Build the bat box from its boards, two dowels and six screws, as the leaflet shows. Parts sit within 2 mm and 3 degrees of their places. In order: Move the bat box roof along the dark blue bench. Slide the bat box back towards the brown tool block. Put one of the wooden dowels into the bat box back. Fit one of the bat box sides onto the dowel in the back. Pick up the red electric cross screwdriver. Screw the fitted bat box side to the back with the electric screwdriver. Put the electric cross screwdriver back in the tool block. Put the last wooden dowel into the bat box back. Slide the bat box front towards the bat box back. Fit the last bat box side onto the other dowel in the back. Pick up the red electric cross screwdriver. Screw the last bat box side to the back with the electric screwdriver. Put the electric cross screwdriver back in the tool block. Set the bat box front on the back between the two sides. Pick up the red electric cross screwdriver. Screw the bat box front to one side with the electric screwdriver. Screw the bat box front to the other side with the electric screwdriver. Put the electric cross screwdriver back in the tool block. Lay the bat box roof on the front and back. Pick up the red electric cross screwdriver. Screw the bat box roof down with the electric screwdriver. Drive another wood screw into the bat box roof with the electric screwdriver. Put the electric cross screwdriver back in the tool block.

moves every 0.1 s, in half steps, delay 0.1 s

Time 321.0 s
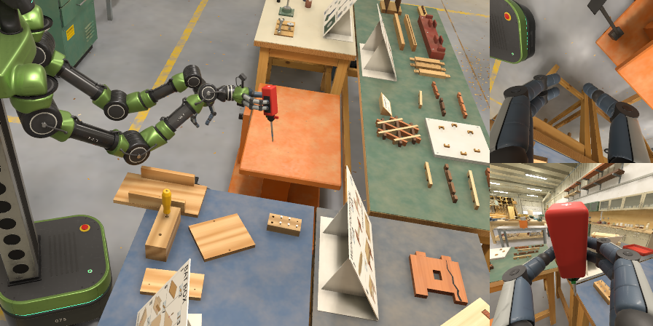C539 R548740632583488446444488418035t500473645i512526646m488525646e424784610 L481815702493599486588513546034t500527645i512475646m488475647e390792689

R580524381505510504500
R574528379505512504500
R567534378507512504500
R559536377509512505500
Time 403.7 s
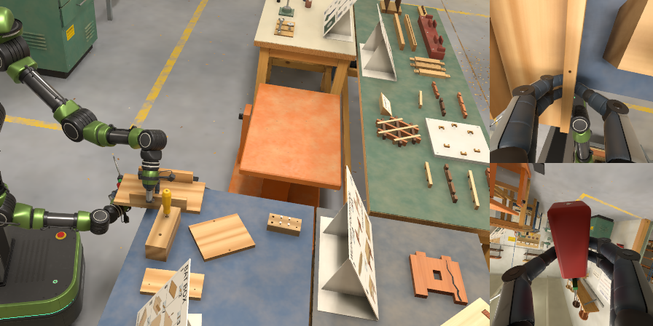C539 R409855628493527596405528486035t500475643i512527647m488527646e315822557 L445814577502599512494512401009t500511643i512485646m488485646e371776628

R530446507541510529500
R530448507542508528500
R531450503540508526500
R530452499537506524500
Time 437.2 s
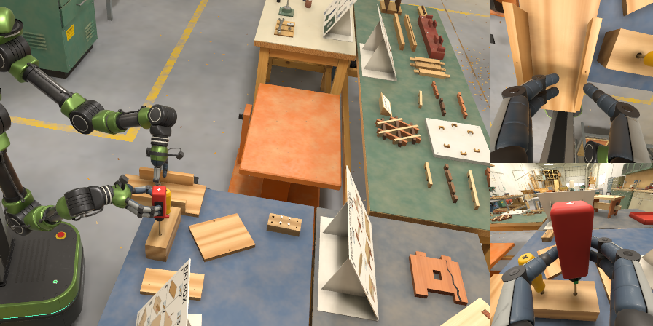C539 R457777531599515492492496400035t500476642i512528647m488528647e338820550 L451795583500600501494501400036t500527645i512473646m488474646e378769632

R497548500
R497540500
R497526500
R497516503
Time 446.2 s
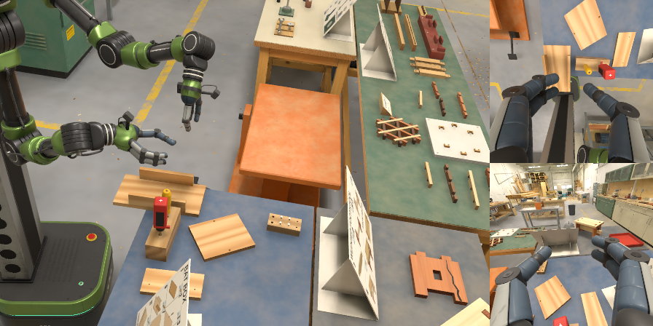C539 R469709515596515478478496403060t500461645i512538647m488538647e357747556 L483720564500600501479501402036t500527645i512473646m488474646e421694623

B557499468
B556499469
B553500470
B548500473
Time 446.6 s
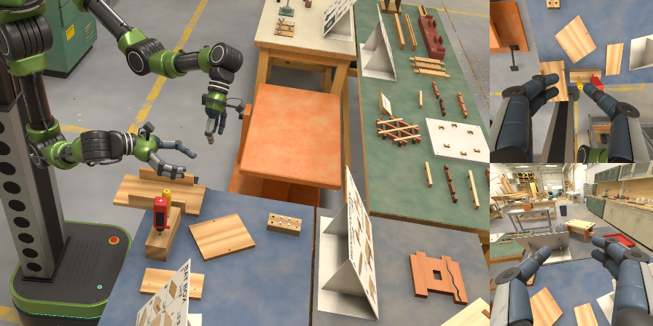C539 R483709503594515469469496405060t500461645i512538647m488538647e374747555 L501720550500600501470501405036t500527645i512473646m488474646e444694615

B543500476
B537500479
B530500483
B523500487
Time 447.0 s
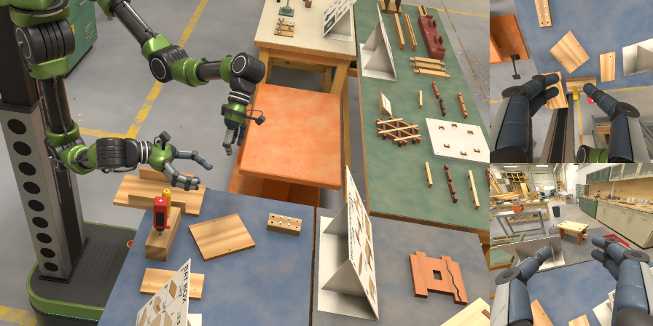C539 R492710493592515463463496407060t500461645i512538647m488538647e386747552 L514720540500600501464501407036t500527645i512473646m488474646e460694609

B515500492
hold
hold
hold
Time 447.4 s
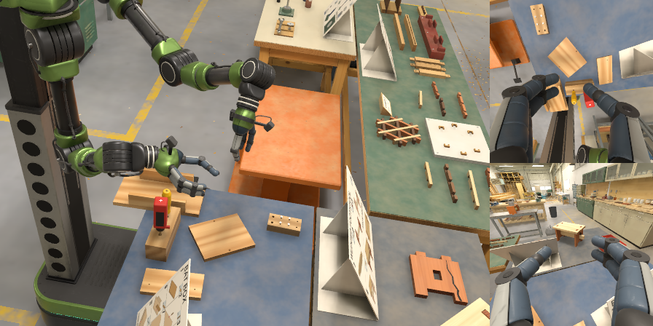C539 R495710490591515461461496408060t500461645i512538647m488538647e389747552 L518720536500600501462501408036t500527645i512473646m488474646e463694607

L496496505
hold
hold
hold
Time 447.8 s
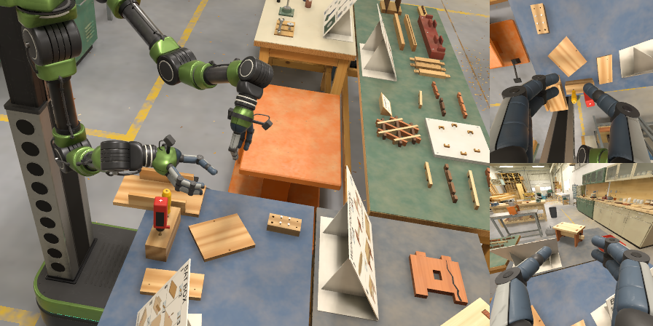C539 R494709491591515461461496408060t500461645i512538647m488538647e389747552 L517719536501600501462501408036t500527645i512473646m488474646e464694607

hold
hold
hold
hold
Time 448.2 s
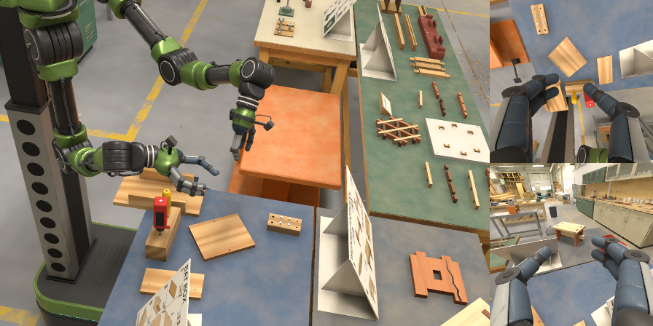C539 R494709491591515461461496408060t500461645i512538647m488538647e389747552 L517720536501600501462501408036t500527645i512473646m488474646e464694607

hold
hold
Rt500508500i500492500m500492500 L496508505501504498500t500509500i500492500m500492500
Rt500504500i500497500m500497500 L494520508501508496500t500512500i500489500m500488500
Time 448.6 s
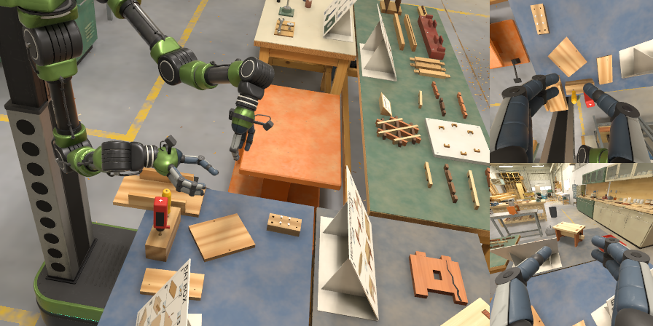C539 R495709490591515461461496408059t500461645i512538647m488538647e389747552 L517720536501600501462501408037t500527645i512473646m488473646e464694607

Rt500516497i500488498m500488498 L490542512501516493500i500490500m500490500
Rt500505500i500495500m500495500 L487564515503526490500
Ri500496500m500496500 L483586520503534487500
Rt500510498i500491499m500492499 L481602523506542484500
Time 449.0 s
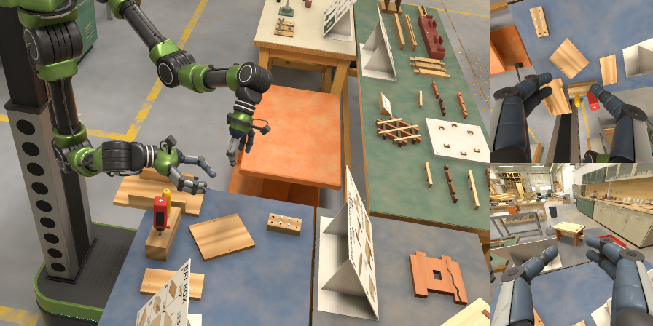C539 R494709491591515461461496408039t500472645i512529646m488529646e389747552 L516727538505600502453504412058t500538645i512463646m488463646e461699608

R502502507497498500500t500499500i500499500m500499500 L478608526504546483500
R504508514493494499500 L477610527504546483500
R512520526486486498500m500503501 L475606529504548483500
R519532537480480499500 L474602531506548484500
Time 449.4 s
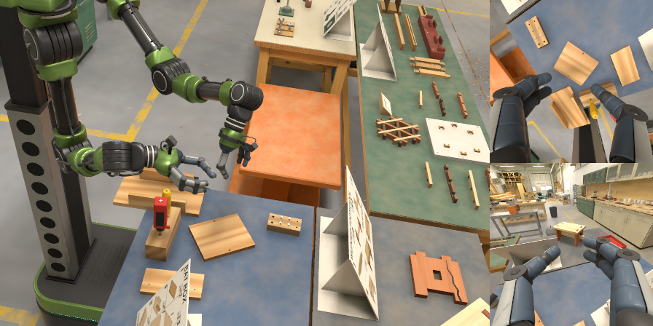C539 R495710491591514462463494407037t500472645i512527646m488527646e389747552 L513744541515599502434512426059t500539645i512462646m488462646e455709612

R524542546473474498500 L476596532506548484500
R527550552467470498500 L477592530506546484500
R528552553463466497500 L477588533506546484500
R527552552461466496500 L477584533507548485500
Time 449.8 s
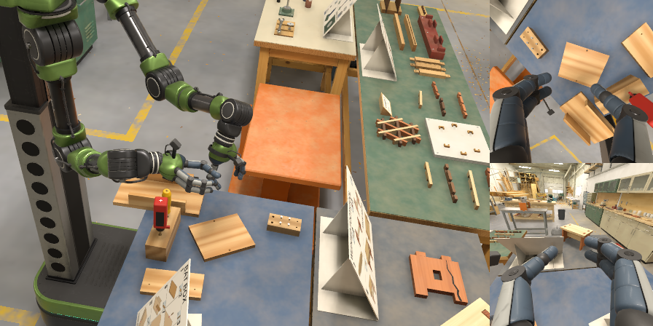C539 R499717499596508474476480405040t500471645i512528646m488528647e388747553 L510760546524597500418521447059t500539645i512462646m488462646e449718616

R525552548461468496500 L479580534506548487500
R521552547461468496500 L480574533506548487500
R519552545460468498500 L480570533506548487500
R519552542459468496500 L481564531506548487500
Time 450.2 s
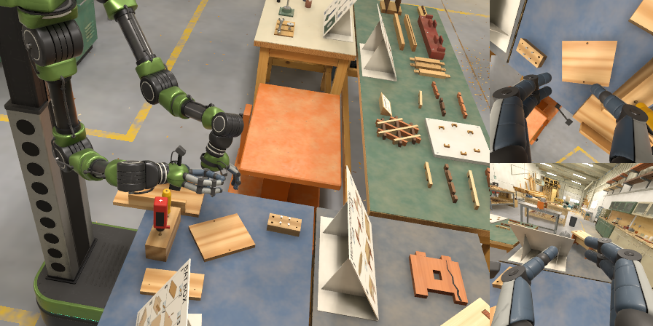C539 R504726506600502491492460409040t500471645i512528646m488528647e389747553 L507773551531595496409529471059t500539645i512462646m488462646e444724620

R518552541459468496500 L484560531506548487500
R516552540460468495500 L485556530506548487500
R513550537461468496500 L488552529506548487500
R511550536461468496500 L488548527508548488500
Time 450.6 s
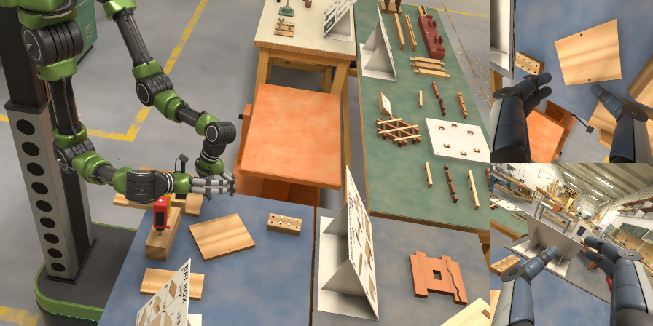C539 R507734513600499508506440420040t500471645i512528646m488528647e391747551 L505783555536593490407536497059t500539645i512462646m488462646e440728624

R510550535461466496500 L491542526506548490500
R508550533461466496500 L492538525506548490500
R507548532463466495500 L493534523506548490500
R505548531463466495500 L495530522506548490500
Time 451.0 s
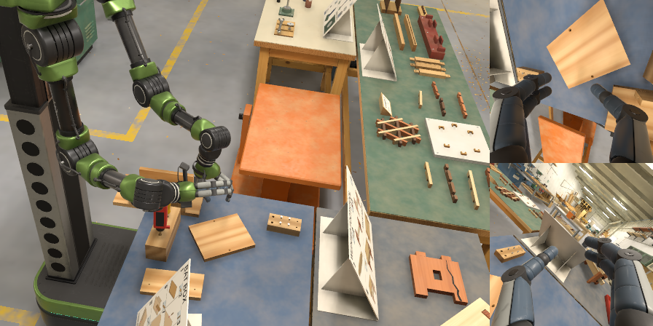C539 R509743519596500527517424437040t500471645i512528646m488528647e394746548 L503791559538591483412542524059t500539645i512462646m488462646e437731627

R504548529463466495500 L494526519506550490500
R504546527463464495500 L494524519506550490500
R502546525464464496500 L496520517506550490500
R502544523465464494500 L497518516506548490500
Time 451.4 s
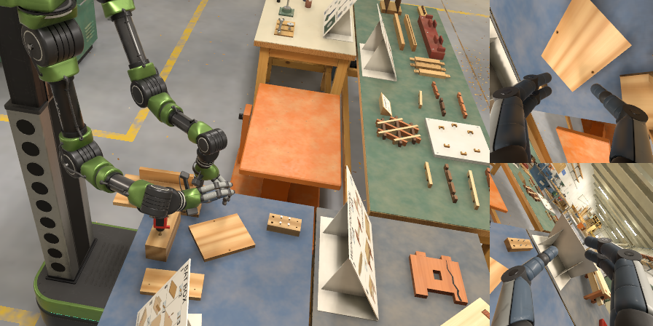C539 R509751524589503545524413458040t500471645i512528646m488528647e398746545 L503795562538589475425545548059t500539645i512462646m488462646e435733630

R502544520465464494500 L498516514508548491500
R502544520465462494500 L500514513508548491500
R501542517465462494500 L499510510508548491500
R500542516467462493500 L499510510508548491500
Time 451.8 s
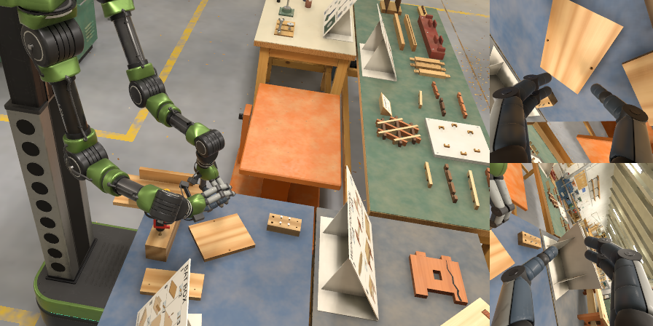C539 R510759527578511561527406481040t500471645i512528646m488528647e403744542 L503798563534589469443546568059t500539645i512462646m488462646e433735631

R498540514467462493500 L498508509508548491500
R500538513467462493500 L498508509509550492500
R500538513467462493500 L498506509509550492500
R501534508468464491500 L499504507509546492500
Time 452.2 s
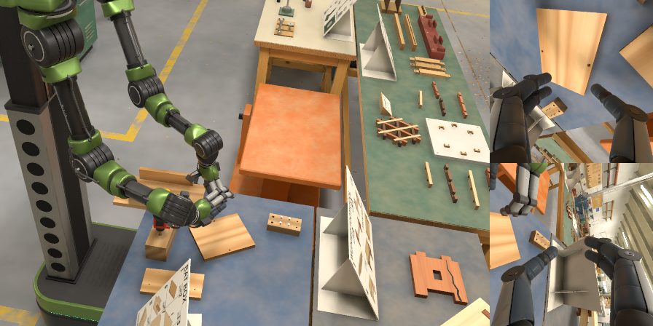C539 R509766529564520574525403505040t500471645i512528646m488528647e408743539 L503800564529589464466545583059t500539645i512462646m488462646e432735632

R499524507477474493500 L498502506507532495500
R499512504
R499504504496494499500
L497498503500502500500
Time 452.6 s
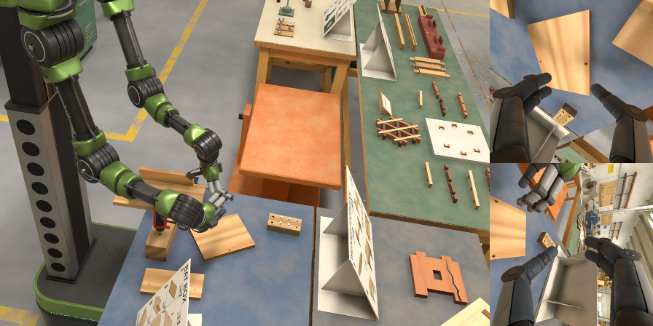C539 R509770530555527579520404519040t500471645i512528646m488528647e411742538 L502800565524589462482542589059t500539645i512462646m488462646e432736632

hold
hold
hold
R499510504490488497500 L499500504503516497500
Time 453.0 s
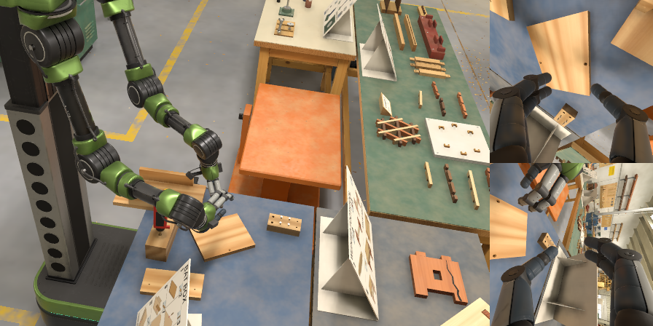C539 R510770530554527580519404519040t500471645i512528646m488528647e411742538 L502800565524589462483542589059t500539645i512462646m488462646e432736632

R499520504481476494500 L498502506507530495500
R500530506472466492500 L496504507508544494500
R502532504470462493500 L496504507511548493500
R503534505468460491500 L496504507511548493500
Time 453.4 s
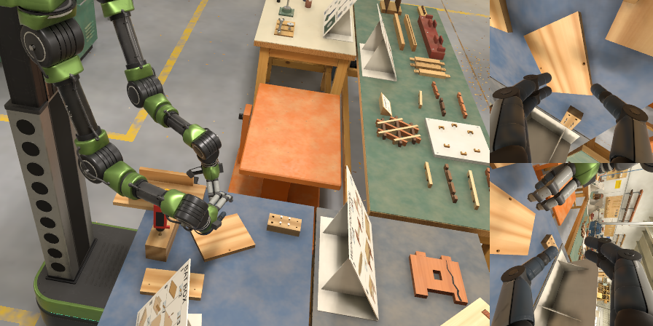C539 R509775531543535583512406533040t500471645i512528646m488528647e415741537 L502801565519590462502539592059t500539645i512462646m488462646e431736633

R502532504469460490500 L496502507511548493500
R502532504469460490500 L496502507512548495500
R502532504469460490500 L495502506514548493500
R503532503469460490500 L496502507514548493500
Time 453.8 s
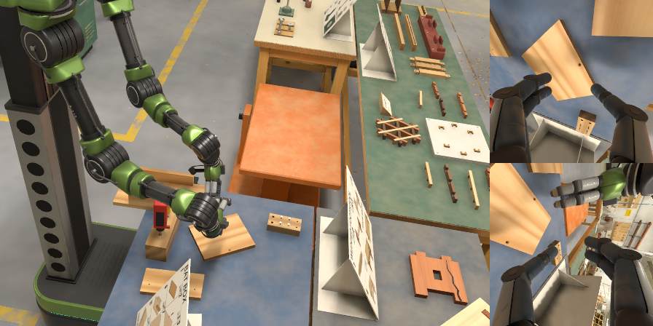C539 R510780531526547584497413550040t500471645i512528646m488528647e420739536 L502802566512592464528532590059t500539645i512462646m488462646e431736633

R503532503471458491500 L495504506512548492500
R506530502471458491500 L496504507514548493500
R506530502470458493500 L495504509515548492500
R506530502470460493500 L496504507515548492500
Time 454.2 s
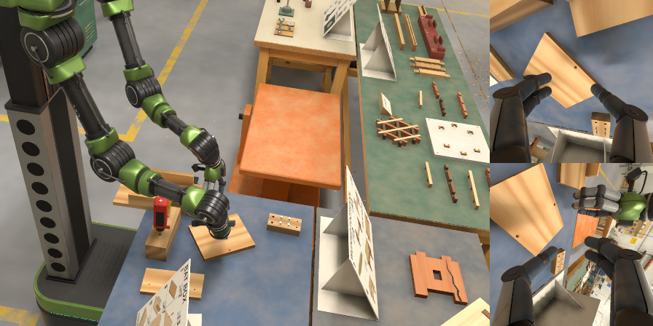C539 R510786531509560580480423560040t500471645i512528646m488528647e424737536 L501802567506595469553524582059t500539645i512462646m488462646e430737634

R506530500470460493500 L495504506515548492500
R504530501471460494500 L495504506515546492500
R506530500471458494500 L495504506515546492500
R507528501471458494500 L495506506515546492500
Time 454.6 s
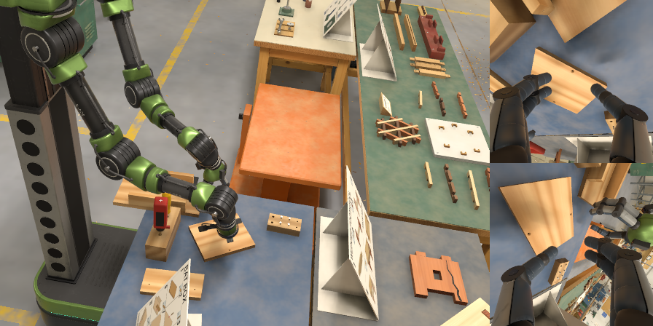C539 R511792531494572569463434565040t500471645i512528646m488528647e428735537 L500803568503597476573514566059t500539645i512462646m488462646e428738634

R506526500471458494500 L495506506515546492500
R506526500471458494500 L496506505516546490500
R506526500473458495500 L495508503515546489500
R507524501473456495500 L494514500515542489500
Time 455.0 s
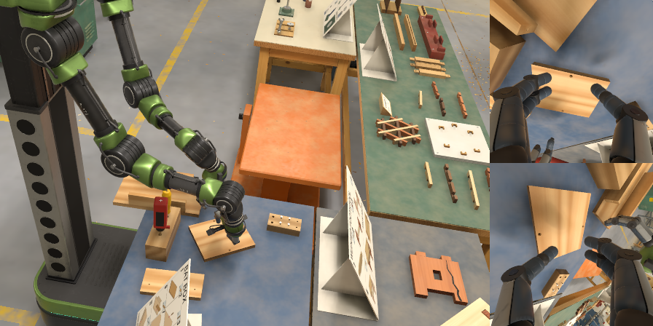C539 R512797530482582554445446563040t500471645i512528646m488528647e431734539 L500805569502599484589506546059t500539645i512462646m488462646e427738635

R506522500471458497500 L494522500513538490500
R507520501471458497500 L497532500509528492500
R506522500473458498500 L496538502507520495500
R507526501474460499500 L496536502
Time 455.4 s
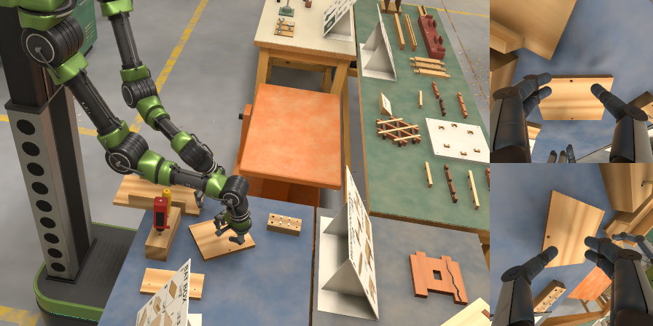C539 R513801529472589536430456556040t500471645i512528646m488528647e433733542 L500809569504599490596499529059t500539645i512462646m488462646e426738635

R506532500477464499500 L499528502
R504538501483474499500 L499516502
R502542501488482498500
R500536500
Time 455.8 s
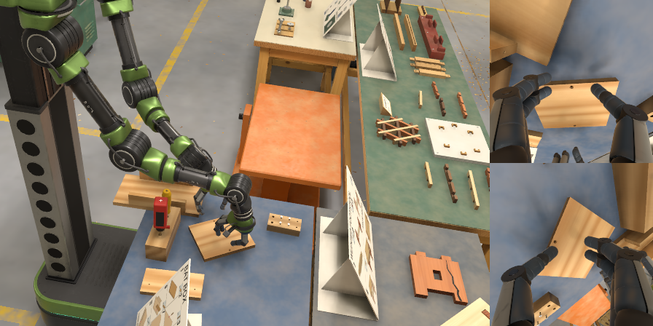C539 R514807528468592521421462547040t500471645i512528646m488528647e435732544 L500813569504599491596498527059t500539645i512462646m488462646e426738634

R499528502
R499516502
hold
hold
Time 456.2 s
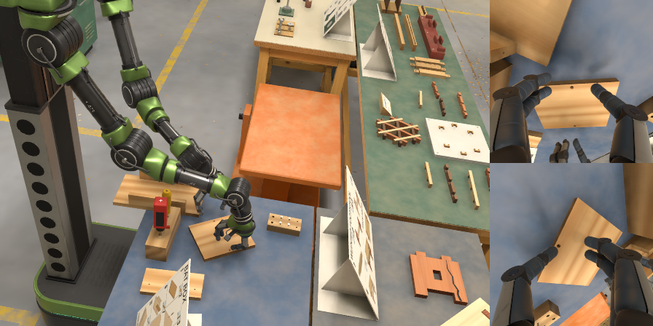C539 R514811528468593519420462546040t500471645i512528646m488528647e436732544 L499813569504599491596498527059t500539645i512462646m488462646e426738634

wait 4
R499502502 L499502502
R499508502 L499508502
R497516500 L499518502
R496526502497500500500 L499526502
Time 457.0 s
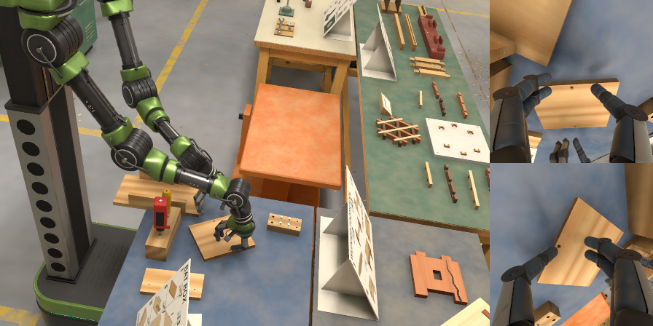C539 R514812528468593519420462546040t500471645i512528646m488528647e436732544 L499814569504599491596499527059t500539645i512462646m488462646e426738634

R496534502 L499534502
R497538503 L499538502
R499534502 L500536503
R499528502 L500528503
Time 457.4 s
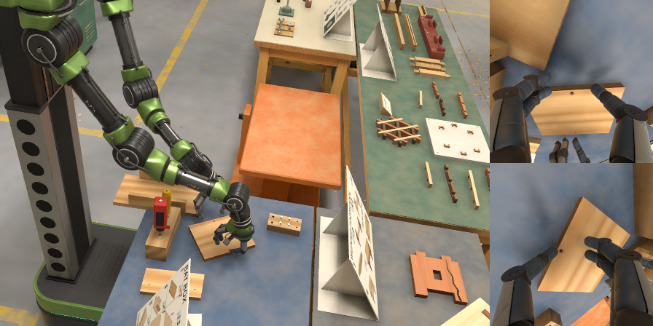C539 R514817528467593519420463547040t500471645i512528646m488528647e438730544 L500820569504599491596499527059t500539645i512462646m488462646e428737632

R497518503 L500518500
R496510505 L498512499
R495504509 L500506497
R494500510 L500502494i500498500
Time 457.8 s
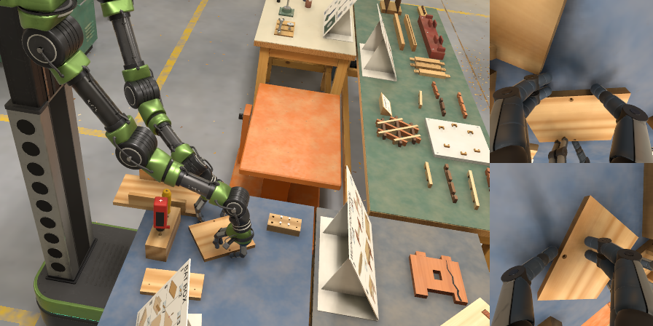C539 R514821528467593518420463547040t500471645i512528646m488528647e439730544 L500823568504599491596499528059t500539645i512463646m488462646e429736631

R491500513 L502500491
R492500512t500500501 L503500490i500498501
R494500510 L505500491i500498501
R495500509 L504500493497500500500t500501501i500498501
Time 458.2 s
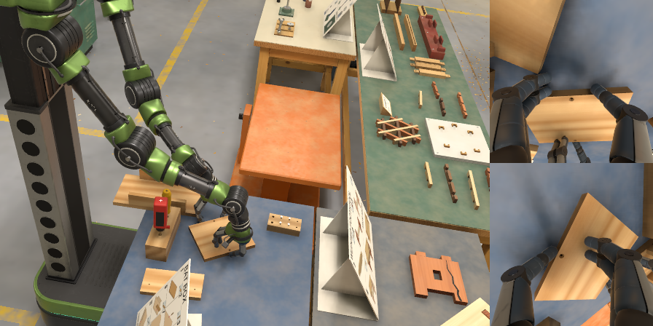C539 R513821530468593518420463547041t500470645i512528646m488528647e438731544 L500823567504600491596499528059t500539645i512463646m488462646e430735629

Rt500502500
Rt500503500
hold
Rt500504499 L501500493t500502500
hold
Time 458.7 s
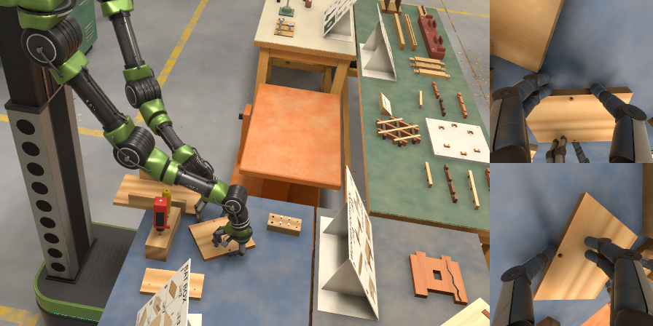C539 R513821530468593518420463548042t500469646i512528646m488528647e438731545 L500823567503600491596500528059t500538645i512462646m488462647e431735629

R496502507t500505499 Li500498501
R496500507 L501498493t500502500
R496496507t500506500 L501494493
R496488507 L501488493t500502500
R496478507t500507499 L501476493t500502500
R495462509 L500460494
R495448509t500509498 L500442494i500501499
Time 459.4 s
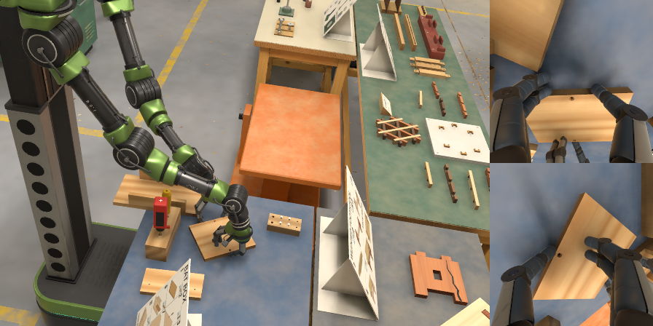C539 R513819530468593518420463548042t500468646i512528646m488528647e436732545 L501822567503600491596500528061t500539645i512460647m488462647e430736630

R492434512 L500428497
R490422515t500509498 L497418500
R482422527502502501500t500510498 L491416513498504499500
R469428542502506501500 L484422531498508499500
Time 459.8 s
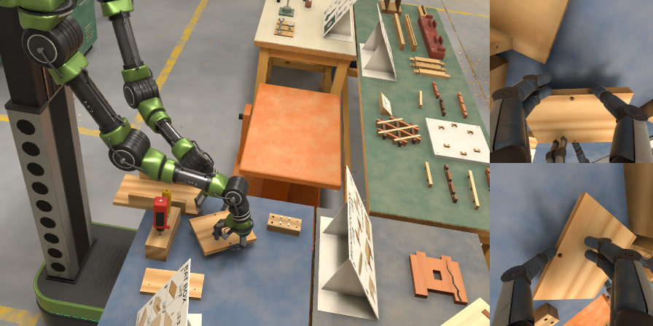C539 R513808530468593518420464548042t500469646i512528646m488528647e432735546 L500812568503600491596499528060t500539645i512462646m488462647e427738634

R453442565502510501500t500510498 L473436553498514499500m500499500
R436458585502514501500t500510498 L462452575498518499500
R426470600502516501500t500511498 L455464590498520499500
R419476607502518501500 L450470599498520499500
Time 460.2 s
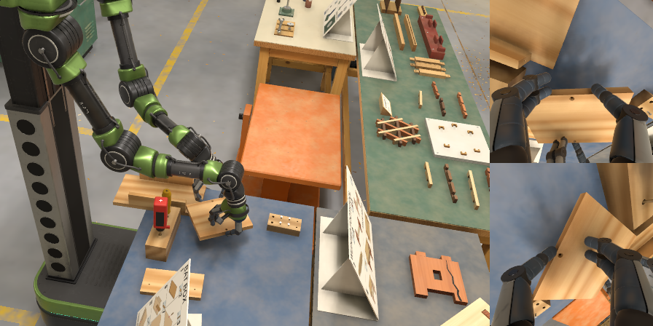C539 R506800539470593519423464553041t500469646i512528646m488528647e422740551 L496803577503600491598499522060t500539645i512462646m488462647e418743646

R418478609503518503500 L449474601497522500500
R417480610504518501500t500511498 L452474600497522500500
R417482610504520501500t500511498 L450476599498522499500
R417482610503520500500 L450476599498522499500
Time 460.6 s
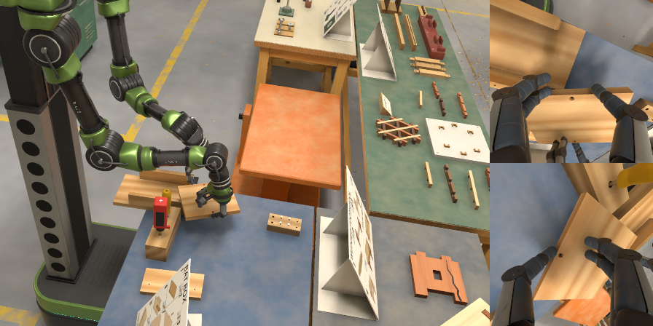C539 R493796555472593523429464561041t500470646i512528646m488528647e408744555 L487799594502600490599499511060t500539645i512462646m488462647e406747660

R417482608502520501500 L447478594498522499500
R412484601502520501500t500512497 L443480588498524499500
R404492589503520503500 L437486575498524499500t500501501
R391500573504522501500 L428494557498526499500
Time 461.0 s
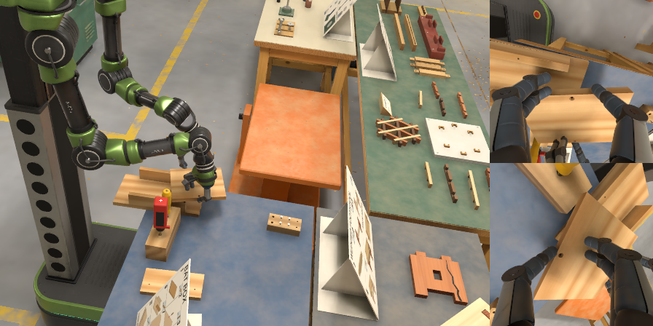C539 R480794571475594525437465569040t500470646i512528646m488528647e396746557 L479797610501600490600499499060t500539645i512462646m488462647e392746672

R381508554504524501500 L421504538498528499500
R373516539503526500500 L414512521497530500500
R379522528503526500500 L416518510497528500500t500501500
R395528519503522500500t500512498 L426524500497524500500
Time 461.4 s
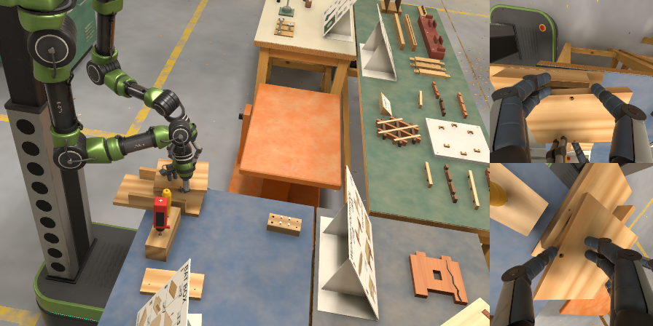C539 R461795578479594529448465578040t500471645i512528646m488528647e379746553 L466798618499600490599499484060t500539646i512462646m488462647e381743681

R424530512504516501500 L446528493497518500500
R454532505 L466530487497512500500
R477528502 L482526484t500501499
R492522501503500500500 L492520485
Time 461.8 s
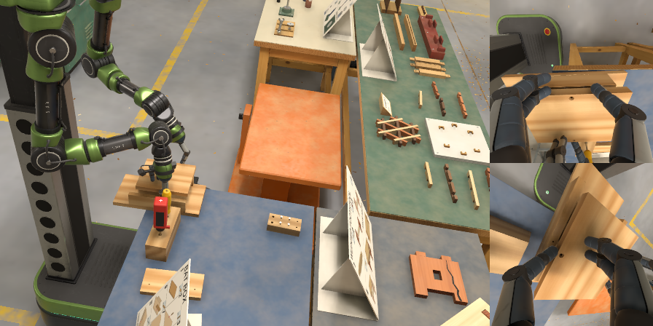C539 R449800579482593531455464582039t500471646i512528646m488528647e369745550 L457803618498600491597499475060t500539646i512462646m488462647e378741686

L496510486t500502499
R499506504 Lt500502500m500500501
hold
Rt500511497
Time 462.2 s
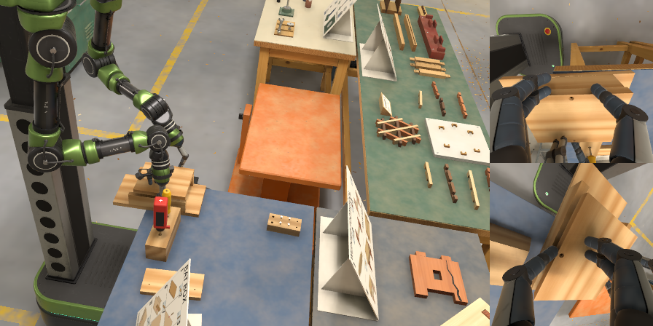C539 R448803578481593531456464582039t500471646i512528646m488528647e368745549 L457805617498600490597499475060t500539645i512462646m488461647e378741686

hold
hold
Lt500502500m500500499
Rt500510498
hold
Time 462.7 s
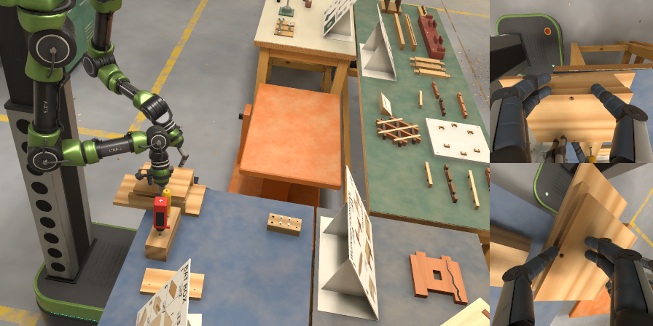C539 R448803578481593531456464582039t500472645i512528646m488528647e368745549 L457805617498600490597499474060t500539645i512462646m488462647e378741686

Lm500501500
hold
Lt500502501
R504498508t500510498 L499496492
R505500510 L500498494498498499500t500502501
L500500497t500502500
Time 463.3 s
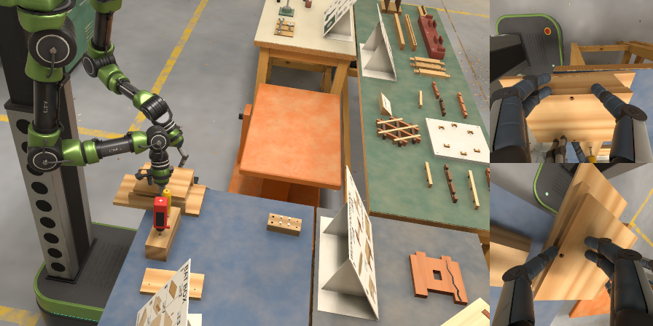C539 R448803578481593531456464582039t500471646i512528646m488528647e369745549 L457805617498600490597499475060t500539646i512462646m488462647e378741686

R507504511504496498500 L500502497500498500500
R507504511 L501504496
R507506511
R505504510503496500500
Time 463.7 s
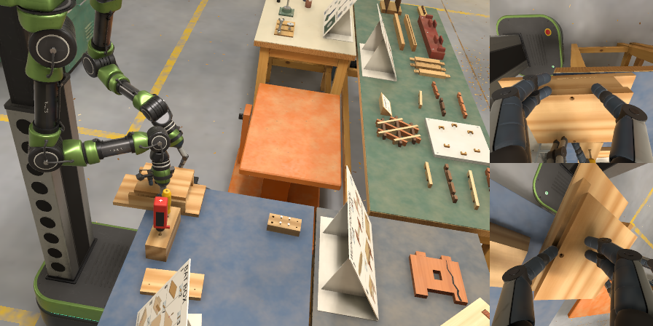C539 R449804579481593532455463581039t500471646i512528646m488528647e369745550 L457806618498600491597500475060t500539646i512462646m488462647e379741686

hold
Rt500510497
R502498504
R502498501
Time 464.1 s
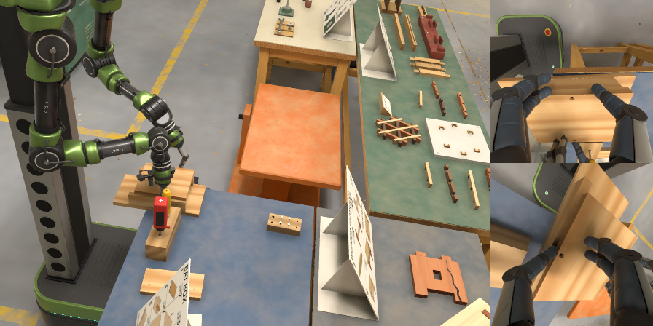C539 R449804579481593532455463581039t500471645i512528646m488528647e370745550 L457806618498600491597500476060t500540646i512462646m488462647e379741686

R500498497
R500498494t500509498
R498498493 Lm500499499
R499498492t500507499
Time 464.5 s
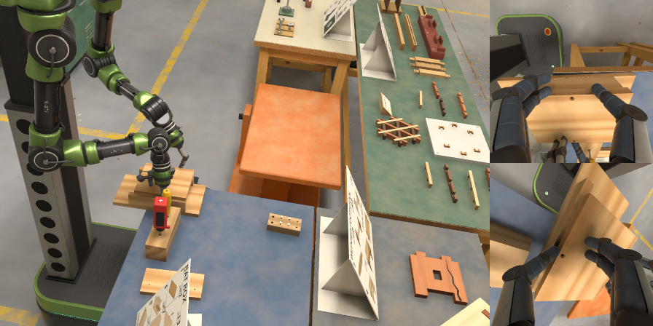C539 R449804578481593532454463581036t500474644i512528646m488528647e369745550 L457806618498600491597500475060t500540646i512462646m488462647e379741686

R499496492 Lm500499500
R499492492t500504500 Lt500501499
R498482496t500502500
R498472499t500501500
